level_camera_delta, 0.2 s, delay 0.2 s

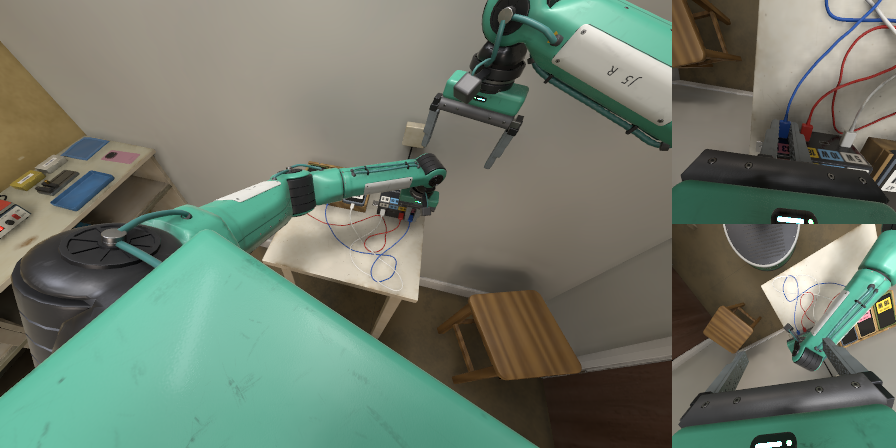R 229 298 394, 0 100 0, -84 0 55, 110. L 252 669 519, 1 100 1, -96 0 28, 15. Camera 1508, 0 81 59, 100 0 0

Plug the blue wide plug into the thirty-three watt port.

R500500499500500500500 L500499497500500500515
